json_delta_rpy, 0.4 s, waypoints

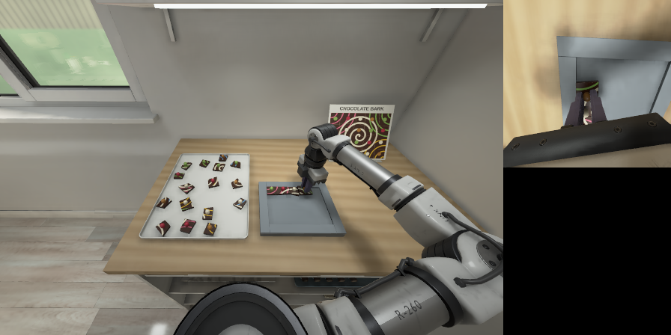R 643 -275 52, 0 0 -100, -99 -13 0, 13. Base. Head -8 42. Camera 253 -12 534, 74 -10 -67, -14 -99 0

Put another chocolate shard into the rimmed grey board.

{"arm": {"position": {"x": -0.1, "y": -0.6, "z": -7.4}, "grip": 0.07}, "base": {"forward": -0.2, "left": 0.0, "turn_left": 0.0}}
